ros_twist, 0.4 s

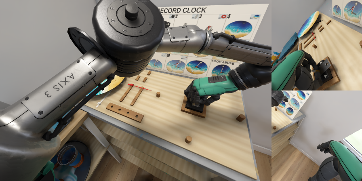R 327 -449 244, 0 0 -100, 100 0 0, 96, tips 15 -12 123, 21 106 124, 4 106 125, -13 107 122, -28 104 102. L 487 -42 36, -12 10 -99, -4 -99 -9, 0, tips 18 -35 107, 19 -54 107, 7 -45 63, -10 -42 56, -22 -42 51. Base. Head 23 32. Camera 191 35 369, 62 33 -71, 38 -92 -10

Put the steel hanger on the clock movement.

right_twist: {linear: {x: 0.000, y: 0.000, z: 0.000}, angular: {x: 0.00, y: 0.00, z: 0.00}}
right_gripper: {position: 0.096}
right_thumb: {thumb_x: 0.000, thumb_y: 0.000, thumb_z: 0.000}
right_index: {index_x: 0.000, index_y: 0.000, index_z: 0.000}
right_middle: {middle_x: 0.000, middle_y: 0.000, middle_z: 0.000}
right_ring: {ring_x: 0.000, ring_y: 0.000, ring_z: 0.000}
right_little: {little_x: 0.000, little_y: 0.000, little_z: 0.000}
left_twist: {linear: {x: 0.002, y: -0.001, z: -0.013}, angular: {x: 0.01, y: 0.14, z: 0.00}}
left_gripper: {position: 0.000}
left_thumb: {thumb_x: 0.000, thumb_y: 0.000, thumb_z: 0.000}
left_index: {index_x: 0.000, index_y: 0.000, index_z: 0.000}
left_middle: {middle_x: 0.000, middle_y: 0.000, middle_z: 0.000}
left_ring: {ring_x: 0.000, ring_y: 0.000, ring_z: 0.000}
left_little: {little_x: 0.000, little_y: 0.000, little_z: 0.000}
cmd_vel: {linear: {x: 0.000, y: 0.000}, angular: {z: 0.000}}
head: {pan: 0.00, tilt: 0.00}
